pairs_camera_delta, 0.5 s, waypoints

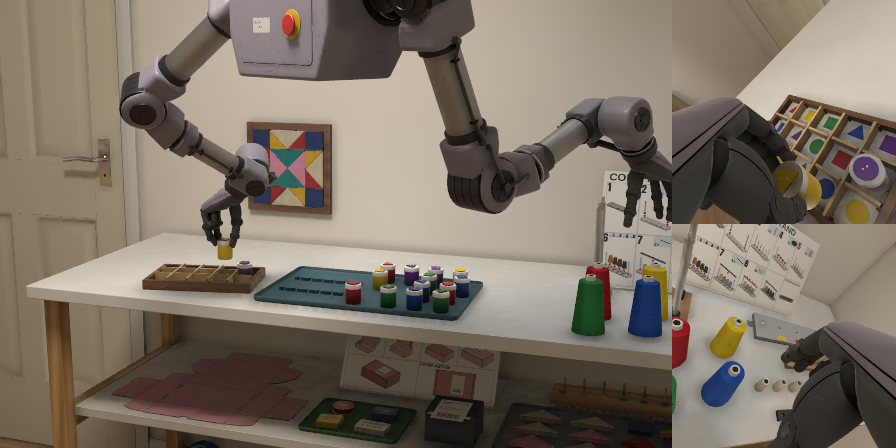R 588 -12 1787, 0 98 20, 79 -12 60, 96, tips 15 -12 123, 26 105 124, 5 106 125, -16 106 122, -40 102 103. L -265 39 2245, 1 98 20, 81 11 -57, 30, tips 14 -23 125, 22 -69 126, 5 -68 125, -12 -43 55, -28 -40 51. Base. Camera 610, 0 -98 -20

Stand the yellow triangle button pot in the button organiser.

R: position x=+0 y=+0 z=+0 | L: position x=-109 y=+1 z=+26 rotation rx=-0.1 ry=-31.8 rz=-6.0 grip=-15 thumb thumb_x=+1 thumb_y=-12 thumb_z=-2 index index_x=-1 index_y=+7 index_z=-1 middle middle_x=+0 middle_y=+4 middle_z=-1 ring ring_x=+0 ring_y=+1 ring_z=+1 little little_x=+0 little_y=+0 little_z=+0 | base forward=+0 left=+0 turn_left=+0.0
